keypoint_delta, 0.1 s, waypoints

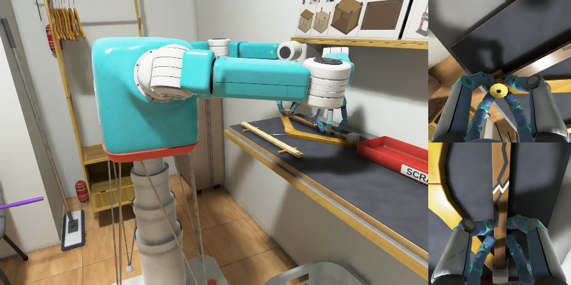R 347 325 899, 1 100 1, 93 -1 -36, 22, tips 0 -17 123, 19 0 122, 0 19 122, -17 0 122. L 260 315 1099, 0 100 0, 61 0 -79, 26, tips 0 20 122, 21 0 123, 0 -19 123, -19 0 123. Base. Camera 366, -2 37 93, 100 5 0

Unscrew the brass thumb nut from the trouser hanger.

R499500500515501494488501505t499515492i478500488m497478488r519500490 L501500501455499487541499510t500500501i499500500m500498501r498500500 B499500500
